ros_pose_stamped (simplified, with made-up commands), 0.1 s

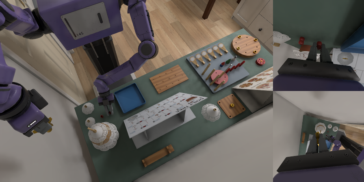R 601 -205 588, 9 -17 -98, -88 -47 0, 10. L 452 -95 31, 69 -15 -71, 21 98 0, 16. Camera 768 14 973, -38 10 -92, 39 92 -6
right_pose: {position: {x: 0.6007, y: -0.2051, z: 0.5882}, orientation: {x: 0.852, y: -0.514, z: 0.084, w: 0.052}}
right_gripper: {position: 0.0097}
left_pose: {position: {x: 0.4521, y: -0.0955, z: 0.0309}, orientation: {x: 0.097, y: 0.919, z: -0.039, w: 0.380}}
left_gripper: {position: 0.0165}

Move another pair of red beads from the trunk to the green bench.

right_pose: {position: {x: 0.6006, y: -0.2047, z: 0.5883}, orientation: {x: 0.852, y: -0.514, z: 0.084, w: 0.052}}
right_gripper: {position: 0.0002}
left_pose: {position: {x: 0.4513, y: -0.0953, z: 0.0198}, orientation: {x: 0.097, y: 0.919, z: -0.039, w: 0.380}}
left_gripper: {position: 0.0003}
